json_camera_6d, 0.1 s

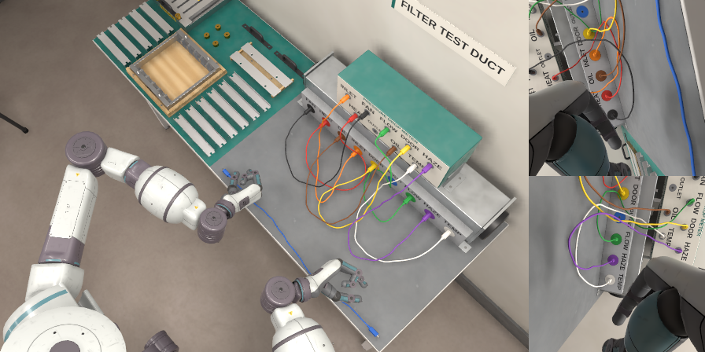R 266 323 1301, 86 48 18, 42 -86 29, 10, tips 22 37 153, 23 80 155, 9 54 93. L -69 -5 1525, -15 -65 74, -98 19 -4, 10, tips 22 -37 153, 23 -79 155, 8 -54 93. Base. Camera 1479, -12 -40 -91
{"right": {"position": [0.266, 0.323, 1.301], "rotation": [-0.296, 0.175, 0.939, 0.416, -0.861, 0.291], "gripper": 0.010, "thumb": [0.022, 0.037, 0.153], "index": [0.023, 0.080, 0.155], "middle": [0.009, 0.054, 0.093]}, "left": {"position": [-0.069, -0.005, 1.525], "rotation": [0.115, 0.736, 0.667, -0.982, 0.186, -0.035], "gripper": 0.010, "thumb": [0.022, -0.037, 0.153], "index": [0.023, -0.079, 0.155], "middle": [0.008, -0.054, 0.093]}, "base": [0.000, 0.000, 0.000]}

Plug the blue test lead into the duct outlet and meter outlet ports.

{"right": {"position": [0.272, 0.364, 1.306], "rotation": [-0.260, 0.101, 0.960, 0.547, -0.804, 0.233], "gripper": 0.010, "thumb": [0.022, 0.036, 0.153], "index": [0.023, 0.080, 0.155], "middle": [0.009, 0.054, 0.093]}, "left": {"position": [-0.090, 0.000, 1.538], "rotation": [0.230, 0.726, 0.648, -0.941, 0.337, -0.043], "gripper": 0.010, "thumb": [0.021, -0.036, 0.153], "index": [0.023, -0.080, 0.155], "middle": [0.008, -0.054, 0.092]}, "base": [0.000, 0.000, 0.000]}
